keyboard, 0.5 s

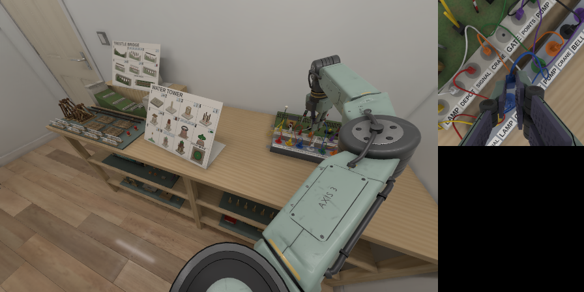R 435 378 549, 31 95 3, 33 -8 -94, 11. Base. Camera 534, 0 68 73, 100 0 0

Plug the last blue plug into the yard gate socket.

> d69 f12 w26 i13 q13 l19 x11
